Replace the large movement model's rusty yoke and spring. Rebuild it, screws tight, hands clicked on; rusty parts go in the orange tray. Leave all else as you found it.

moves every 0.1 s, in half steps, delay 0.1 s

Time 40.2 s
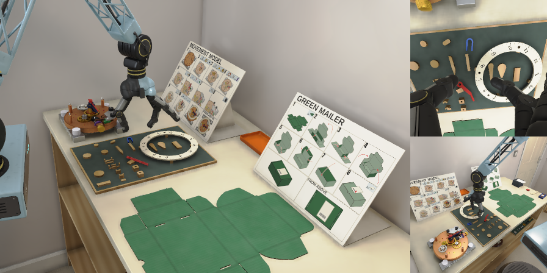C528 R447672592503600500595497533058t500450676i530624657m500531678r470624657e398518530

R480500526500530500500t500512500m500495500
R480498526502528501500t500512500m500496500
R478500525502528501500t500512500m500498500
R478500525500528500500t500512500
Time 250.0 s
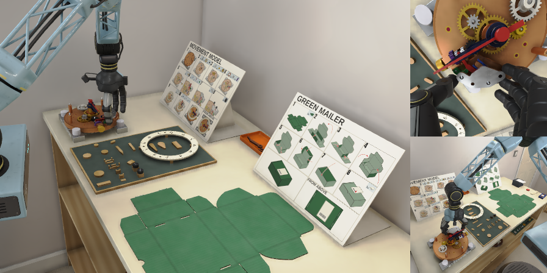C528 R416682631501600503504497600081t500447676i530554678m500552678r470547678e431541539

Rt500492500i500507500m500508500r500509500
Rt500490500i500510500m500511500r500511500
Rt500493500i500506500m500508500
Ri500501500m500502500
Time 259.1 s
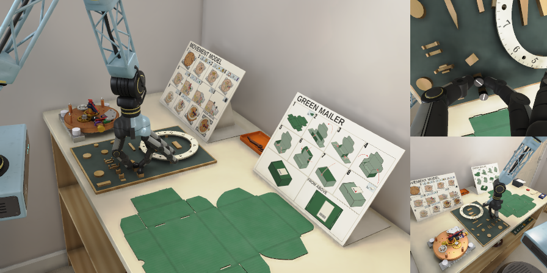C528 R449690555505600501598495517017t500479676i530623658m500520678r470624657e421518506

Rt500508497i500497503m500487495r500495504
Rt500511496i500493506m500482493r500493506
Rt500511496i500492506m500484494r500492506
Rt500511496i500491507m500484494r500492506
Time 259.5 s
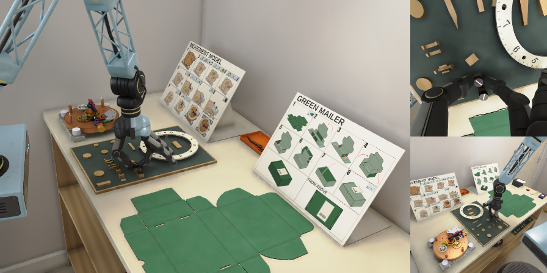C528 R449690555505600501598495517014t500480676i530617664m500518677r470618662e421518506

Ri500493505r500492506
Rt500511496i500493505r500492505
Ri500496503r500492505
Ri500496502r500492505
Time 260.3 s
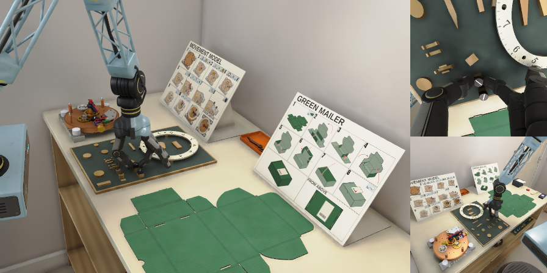C528 R449690555505600501598495517014t500480676i530602674m500518677r470598674e421518506

hold
R500498500
R500496500
R500494500
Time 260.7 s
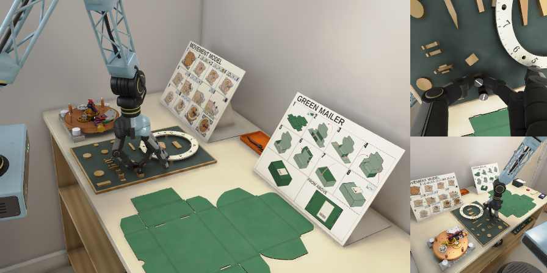C528 R449690555505600501598495517014t500480676i530602674m500518677r470595676e421518506

R500492500
R500488500
R500484500
R500482500
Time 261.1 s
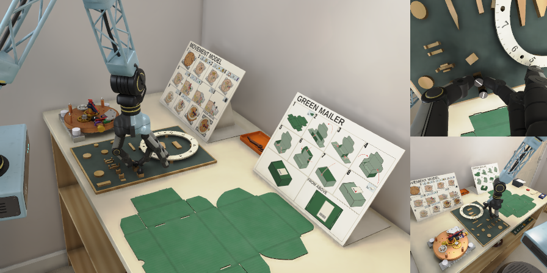C528 R449687555505600501598495517014t500480676i530602674m500518677r470595676e420517505

R500486500
hold
R501498498
hold
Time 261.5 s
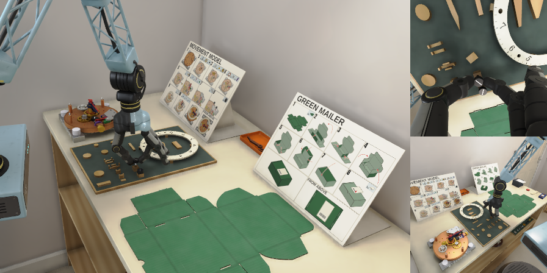C528 R449686555505600501598495517014t500480676i530602674m500518677r470595676e419516503

hold
R499474502
R496450509
R487436529
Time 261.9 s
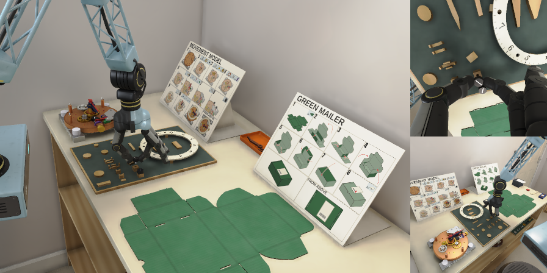C528 R449681556505600501598495517014t500480676i530602674m500518677r470595677e416514500

R477446553500502500500
R469466580
R463486595e500512539
R459498604e511520551
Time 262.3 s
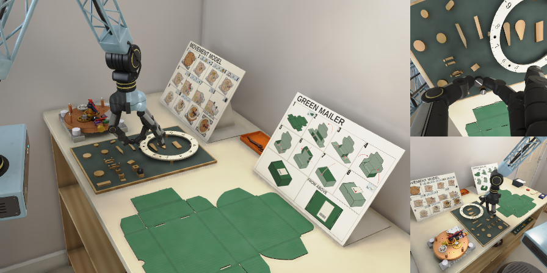C528 R443673570506600501598494516014t500480676i530602674m500518677r470595677e411513504

R458500606502502501500
R456500605502502501500
R455500603
R457500603
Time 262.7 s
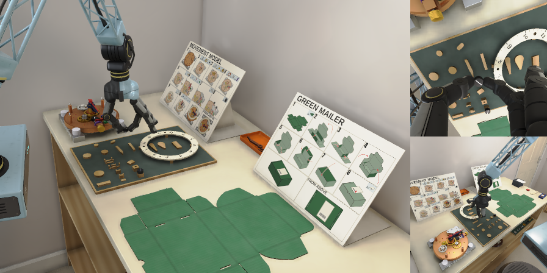C528 R434673591505600501599495515014t500480676i530602674m500518677r470595677e412517516

R457500603502500501500
R459500604502502501500
R459500604e503530563
R459500604e501532562
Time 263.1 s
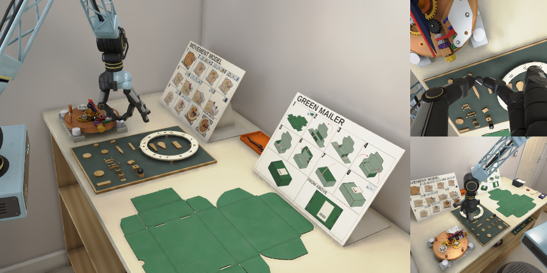C528 R424673615505600501599495514014t500480676i530602674m500518677r470595677e412523529

R457500603503500499500e497534562
R457500603503502499500
R458500602
R466500583
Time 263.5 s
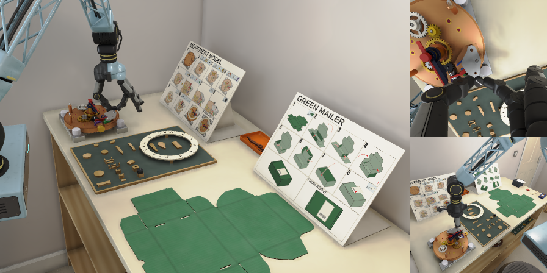C528 R416673633505600501599495513014t500480676i530602674m500518677r470595677e410530542

R475500561502500501500
R486498531
R495500511
hold
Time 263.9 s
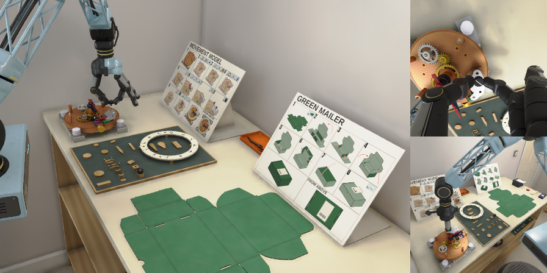C528 R413673641504600502599495513014t500480676i530602674m500518677r470595677e409534548

hold
R500506500
R498514499
R497520501
R497520501
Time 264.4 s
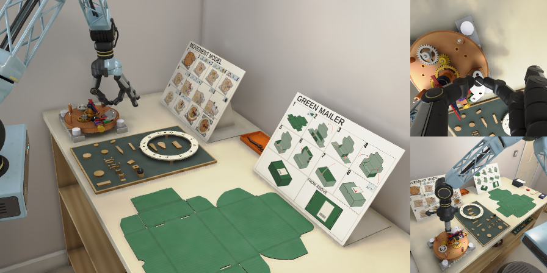C528 R413675641504600502599495513014t500480676i530602674m500518677r470595677e409535549

R499512502
hold
hold
hold
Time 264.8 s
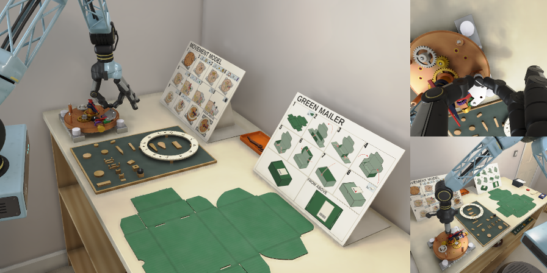C528 R413677642504600502599495513014t500480676i530602674m500518677r470595677e409536550

hold
R501502498
R501506498
R500508500
R500508500
hold
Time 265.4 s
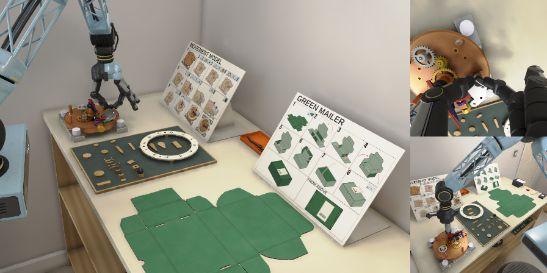C528 R413678642504600502599495513014t500480676i530602674m500518677r470595677e410536550

hold
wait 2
R500502500
R500504500
R500504500
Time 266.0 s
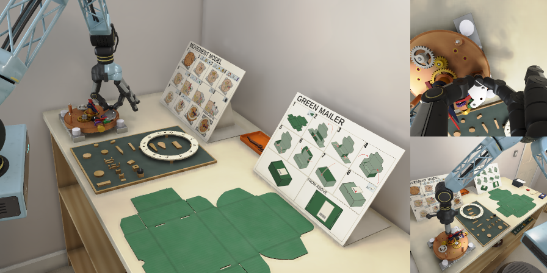C528 R413679642504600502599495513014t500480676i530602674m500518677r470595677e410537551

hold
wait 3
Rt500506498i500503498m500492497
Rt500500499i500501500m500499500
Rt500499500m500501500
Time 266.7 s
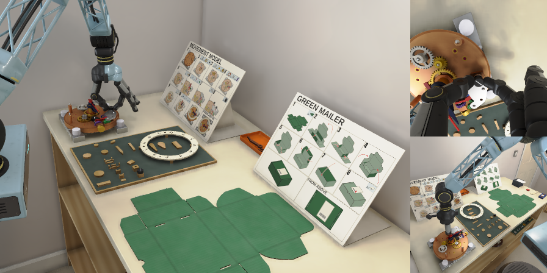C528 R413679642504600502599495513015t500480676i530601675m500519678r470595677e410537551

Rt500499500
Rt500499500m500501500
R501500498t500498500r500502499
Rt500497500i500504498m500502500r500505497
hold
Ri500505497r500507496
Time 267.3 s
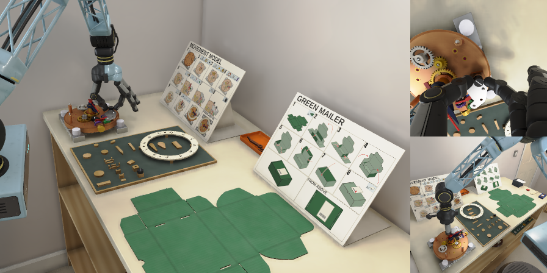C528 R413679641504600502599495513021t500477676i530604673m500521678r470597675e410537551

R500500500i500508494r500514492
Ri500515489r500516490
Ri500511492r500515490
Ri500509493r500513491
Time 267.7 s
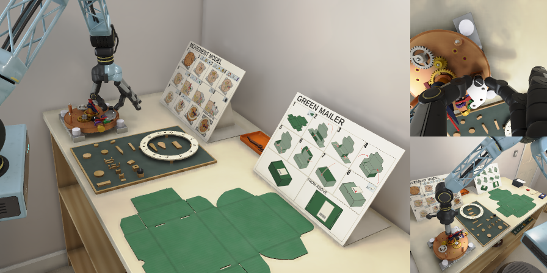C528 R413679642504600502599495513023t500476676i530611668m500522678r470612667e410537551

Ri500505496r500509493
Ri500505496r500507495
Ri500506495
Rr500505496
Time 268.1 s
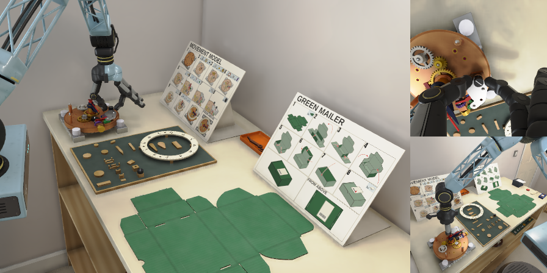C528 R413679642504600502599495513023t500476676i530617664m500522678r470621661e410537551

R500498500i500505496
R500494500498500505500i500505496r500502498
R500488500496492509500
R503492499497460507500i500504497e542514488
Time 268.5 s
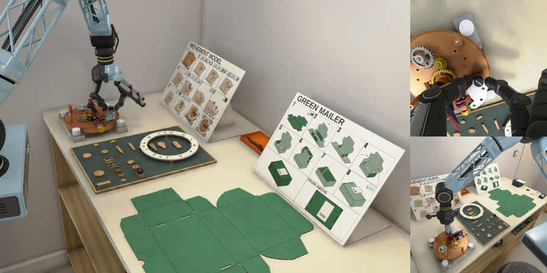C528 R413679642502600501599497513023t500476676i530622660m500522678r470625657e412537550

R500496500498424504500e549518487
R501500498499404502500
R502500501500398500500
R500500500500398500500
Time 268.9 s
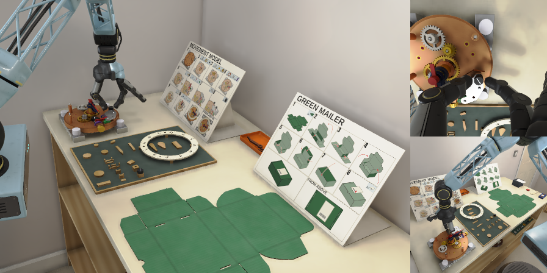C528 R413678641500600500579500561023t500476676i530624657m500522678r470624657e421541548

R500500500500400500500e549528487
R501500498500400500500
R503500499499406502500
R500500500499438502500
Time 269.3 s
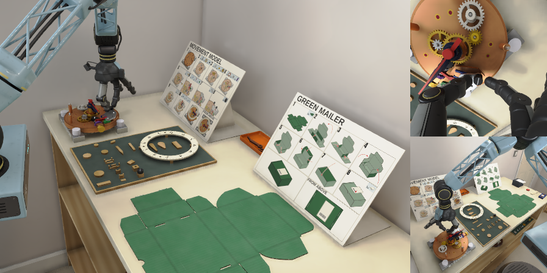C528 R413678641500600500520500598023t500476676i530625657m500522678r470624657e430546545

hold
hold
hold
hold
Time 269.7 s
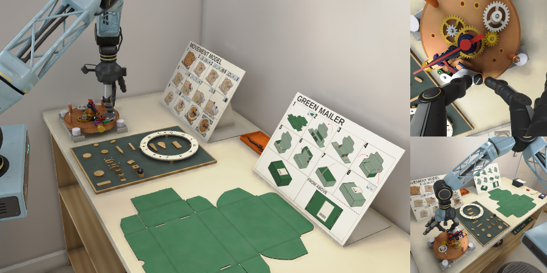C528 R413678642500600500501500600023t500476676i530625657m500522678r470624657e432548545

hold
Rt500501500m500499500
R500502500t500503499i500499501m500496499r500499501
R500504500t500501500i500501500m500499500r500500499
Rt500504500m500496500
Rt500499500m500496500r500501499
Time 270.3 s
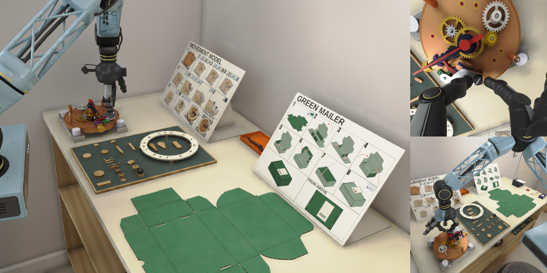C528 R413678642500600500502500600020t500477675i530625656m500520678r470623658e432548546

Rt500499500i500499501
Rt500501500m500499500
Rt500508498i500498501m500490496r500496503
Rt500515495i500495504m500480491r500493506
Rt500518493i500492507m500473487r500493506
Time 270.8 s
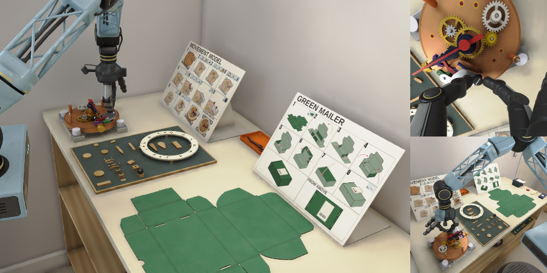C528 R413678642500600500502500600016t500478676i530623659m500517678r470623658e432548546

R500498500500506500500i500492506m500474488r500492506
R501498498500538500500t500517493i500492506r500492506
R499498497500574500500i500491507r500492506
R499498497501596498500i500496503r500492505e459472508
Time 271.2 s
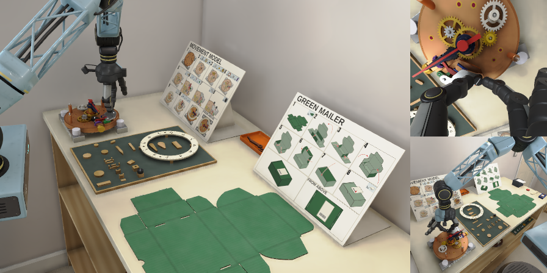C528 R413679642499600500518500598013t500480675i530610669m500516677r470614665e428546546

R498498499500602500500r500492505
R498498499500604500500r500492505
R498498499500604500500r500492505
R498498499500602500500i500499500r500492504e453478512
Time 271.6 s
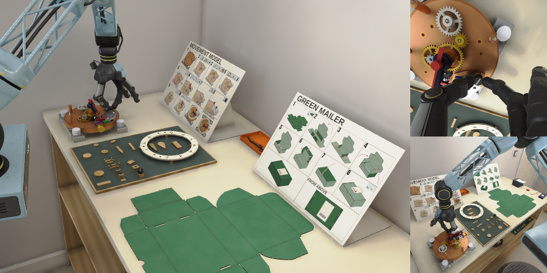C528 R413679641500600500578500562013t500480675i530609670m500517677r470605671e419541549

R498498499500602500500m500474488r500493503
R497498501500602500500
R497498501499604497500i500496502r500496502e453486512
R497498501498604499500i500493504
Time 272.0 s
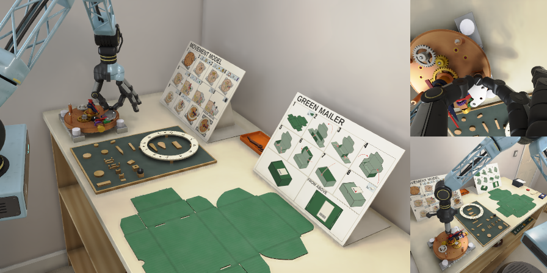C528 R413679641499600500600501495013t500480675i530607670m500517677r470597675e410537551

R499496502500584500500t500509497i500497502m500485494r500499501
R498496504500546500500t500501500i500502499m500498500r500501499
R499496502t500499500i500505497m500501500r500502499
R499496502
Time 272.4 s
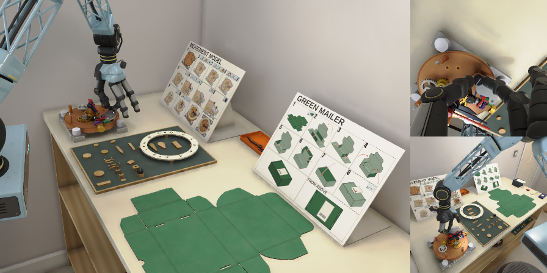C528 R413678641500600500586500449016t500480675i530604672m500519678r470595676e405536552

Rt500499500m500499499
Rt500498500m500499499
Rm500500499
R500500500500496500500
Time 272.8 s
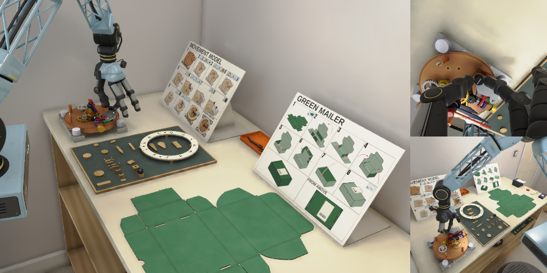C528 R413678642500600500586500450019t500478675i530607670m500520678r470597675e405536552

R498500499500464500500m500500499
R499500497502426501500
R501500498502402501500
R501500498500396500500e549514487
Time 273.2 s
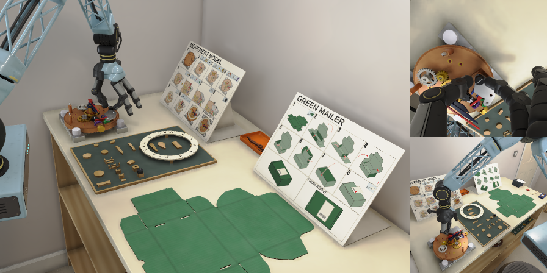C528 R413678641500600500599500490020t500477675i530607670m500521677r470597675e410537551

R500500500500396500500i500504497m500501500r500506497
R501500498500398500500
R503500499500398500500
R500500500500396500500t500499500i500508494r500513492e550524485
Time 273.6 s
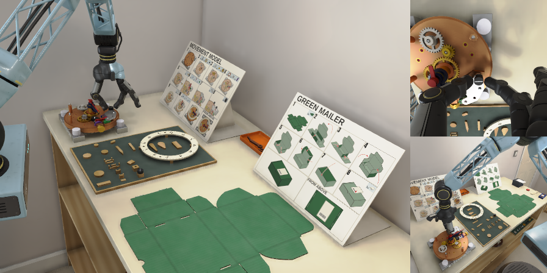C528 R413678641500600500581500558021t500477675i530611668m500522677r470602673e419540548

R500500500500396500500i500514489m500501501r500523484
R503502499499398502500t500503501m500497501
R500498500499400502500t500504500
R500500500500416500500m500495500
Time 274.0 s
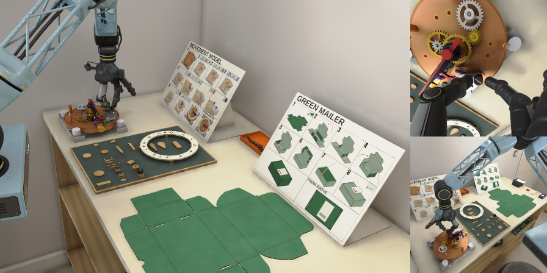C528 R413678642500600500522500598019t500478676i530624658m500520678r470624658e429546546

R500502500502452501500t500500499m500494500r500501499e525516493
R500502500500498500500t500499500m500494500
R503502499500550500500t500506498i500498502m500491497r500498501
R500500500500584500500t500514495i500494505m500482491r500494505
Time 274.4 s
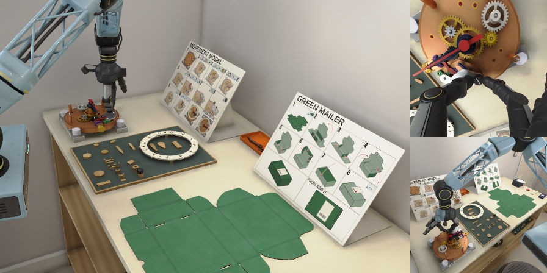C528 R413678642500600500514500599016t500478676i530624657m500517679r470624657e430546546

R499500497500600500500t500520492i500493506m500474486r500493506e460476511
R499500497500604500500i500492506r500492506
R498498499500604500500t500518493i500492506m500474487r500492506
R498498499500604500500i500492506r500492506
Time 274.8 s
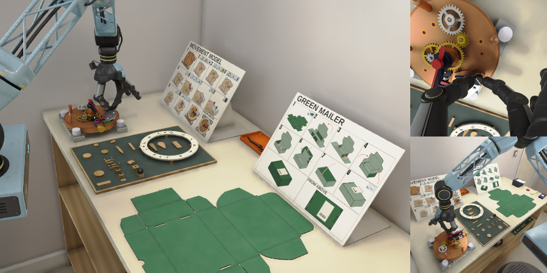C528 R413679641500600500576500565013t500481675i530616664m500517678r470615664e421541548

R500498500500602500500i500492505m500473487r500492505e456480511
R500498500500602500500i500492505r500492505
R499498502500602500500i500492505r500492505
R499498502500604500500i500492505r500492505
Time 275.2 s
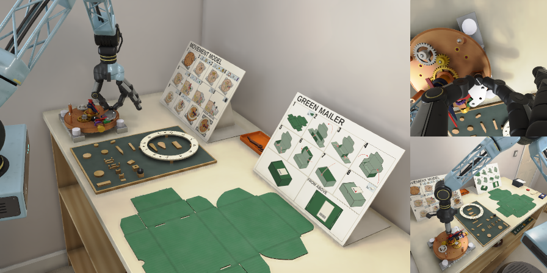C528 R413679641499600500600501499013t500481675i530606670m500517678r470606670e412538551

R499498502499602497500t500515494i500493504m500475489r500493504e455488513
R499496502499574497500t500507498i500499500m500488496r500499500
Rt500499500i500505497m500499500r500505497
R499496502500478500500m500500499
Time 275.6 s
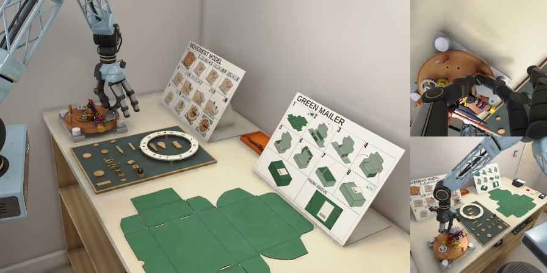C528 R413678641500600500586500449015t500480675i530602672m500518679r470602673e405536552

R500498500502432501500m500500499
R501500498502404501500t500499500m500499499
R499500497500396500500t500497500m500501500
R500500500500396500500t500496500m500502500
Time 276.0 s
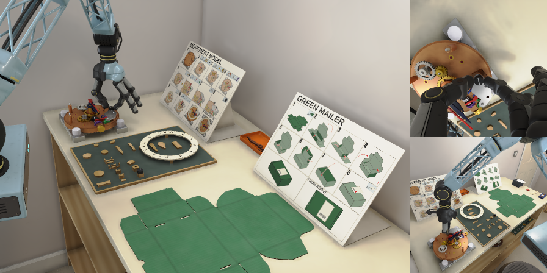C528 R413678641500600500600500504018t500479675i530606670m500520678r470606671e412537550

R500500500500396500500e552520486
R501500498500396500500t500499500i500501499m500502500r500501499
R501500498500396500500i500509494r500510494
R500500500500398500500t500499500i500513491r500514491
